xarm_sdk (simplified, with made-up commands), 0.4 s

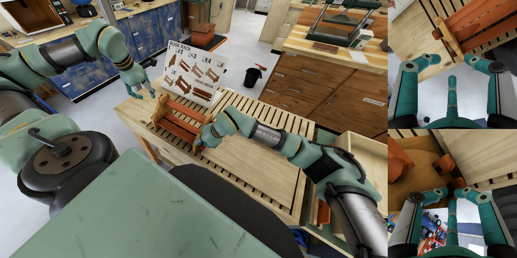R 364 185 84, 3 36 -93, -87 -44 -20, 16, tips 0 -18 146, 11 6 144, -15 9 147. L 358 489 231, 27 0 -96, 1 -100 0, 50, tips 0 33 147, 29 -16 147, -28 -16 147. Base. Camera 85 46 612, 48 33 -81, 57 -82 0
right.set_servo_cartesian([364.2, 185.3, 84.1, -167.6, 17.7, -59.2])
right.set_gripper_position(97)
right.move_thumb(0.0, -18.2, 146.4)
right.move_index(11.1, 6.0, 144.4)
right.move_middle(-15.3, 8.6, 146.6)
left.set_servo_cartesian([358.4, 489.5, 230.6, 179.8, -15.7, 0.7])
left.set_gripper_position(298)
left.move_thumb(0.0, 33.2, 146.9)
left.move_index(28.6, -16.2, 146.9)
left.move_middle(-28.2, -16.4, 147.0)
base.move(0.0, 0.0, 0.0)

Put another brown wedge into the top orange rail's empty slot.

right.set_servo_cartesian([368.8, 170.8, 102.9, -167.6, 17.7, -59.2])
right.set_gripper_position(146)
right.move_thumb(0.0, -21.0, 146.5)
right.move_index(18.6, 10.6, 146.8)
right.move_middle(-18.6, 10.8, 146.7)
left.set_servo_cartesian([358.3, 489.2, 230.7, 179.8, -15.7, 0.8])
left.set_gripper_position(296)
left.move_thumb(0.0, 33.3, 146.9)
left.move_index(28.7, -16.3, 146.8)
left.move_middle(-28.2, -16.5, 147.0)
base.move(0.1, 0.1, 0.0)
